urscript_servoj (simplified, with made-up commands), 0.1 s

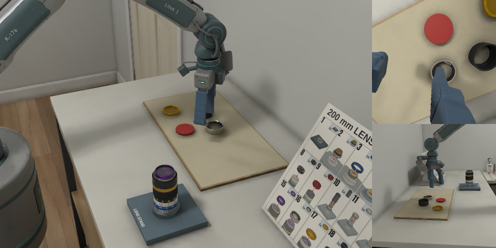R joints 3 44 82 3 52 39, 677 -21 96, 3 4 -100, 68 73 5, 66. Torso joints 163. Base. Camera 172 -1038 757, 33 78 -53, 92 -40 0
servoj([0.0478, 0.7645, 1.4335, 0.0483, 0.9127, 0.6736])
rq_move(67)
set_torso([0.163])
set_base([0.000, 0.000, 0.0000])

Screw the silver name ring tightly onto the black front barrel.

servoj([0.0030, 0.8584, 1.3261, 0.0614, 0.9291, 0.4521])
set_base([0.000, 0.000, -0.0004])
